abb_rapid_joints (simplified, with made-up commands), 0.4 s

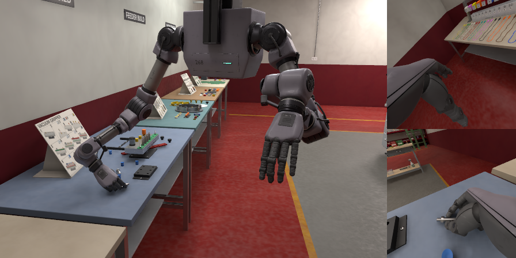R joints 2 26 61 64 -97 -69, 225 -373 12, -64 13 -75, 38 91 -16, 0, tips 15 35 124, 21 56 125, 5 44 68, -11 40 60, -27 38 54. L joints 10 30 120 26 -90 14, 498 375 335, 0 0 -100, -100 0 0, 96, tips 15 12 123, 26 -105 124, 5 -106 125, -16 -106 122, -40 -102 103. Torso joints 689. Base. Camera 1237 571 615, -84 -48 -24, -50 87 1
T_ROB_R: MoveAbsJ [2.4,26.4,61.4,64.1,-97.0,-69.4], v10, fine, tool0;
T_ROB_R: g_MoveTo 0.2;
T_ROB_R: Set_thumb [14.8,35.0,124.0];
T_ROB_R: Set_index [21.3,56.5,125.3];
T_ROB_R: Set_middle [5.0,44.0,68.1];
T_ROB_R: Set_ring [-11.4,40.0,60.1];
T_ROB_R: Set_little [-27.2,37.8,54.4];
T_ROB_L: MoveAbsJ [10.1,29.6,120.0,26.1,-89.7,14.3], v10, fine, tool0;
T_ROB_L: g_MoveTo 96.0;
T_ROB_L: Set_thumb [15.0,12.0,123.1];
T_ROB_L: Set_index [25.9,-105.5,124.4];
T_ROB_L: Set_middle [5.0,-106.2,125.3];
T_ROB_L: Set_ring [-16.1,-106.3,121.7];
T_ROB_L: Set_little [-39.7,-102.0,103.2];
Set_torso [689.2];
Set_base [0.0,0.0,0.0];

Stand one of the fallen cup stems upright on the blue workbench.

T_ROB_R: MoveAbsJ [-3.8,31.0,76.3,70.9,-99.6,-60.2], v150, fine, tool0;
T_ROB_R: g_MoveTo 0.4;
T_ROB_R: Set_thumb [15.9,40.5,122.8];
T_ROB_R: Set_index [21.3,52.6,124.3];
T_ROB_R: Set_middle [5.0,44.1,65.2];
T_ROB_R: Set_ring [-11.4,41.0,57.7];
T_ROB_R: Set_little [-27.2,38.8,52.9];
T_ROB_L: Set_index [25.9,-105.4,124.4];
